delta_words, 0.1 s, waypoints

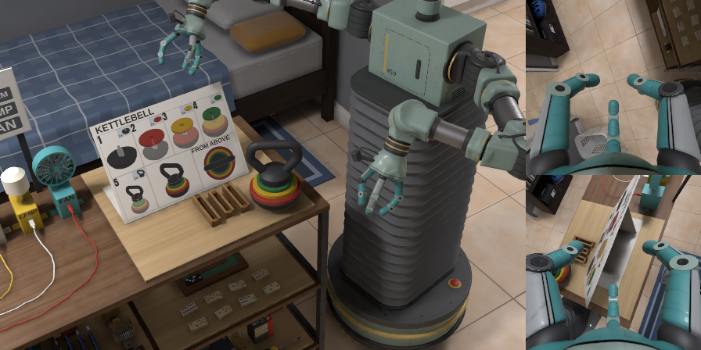R -286 1029 1719, -33 72 -61, -42 46 78, 94, tips 0 -55 146, 48 27 147, -47 27 147. L 224 1140 1202, -35 87 -36, -61 8 79, 47, tips 0 31 147, 27 -16 147, -27 -15 146. Base. Camera 2202, -3 65 76, 100 4 0

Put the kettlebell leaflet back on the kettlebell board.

done
